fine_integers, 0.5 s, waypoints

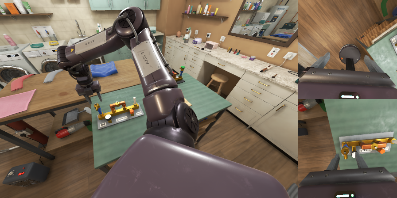R 536 -377 187, 0 0 -100, -75 -66 0, 50. L 470 101 334, 0 0 -100, 0 -100 0, 110. Base. Head -70 44. Camera 84 -78 615, 24 -68 -69, -94 -34 0
53610,-37669,18680,28649,-12877,7,5024,46999,10097,33381,-31408,3,32,11000,0,0,0,-12283,7611

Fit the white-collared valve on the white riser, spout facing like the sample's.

44697,-44463,18896,28683,-12913,-66,5424,46985,9971,33378,-31409,10,2,11000,24,58,0,-12278,7611
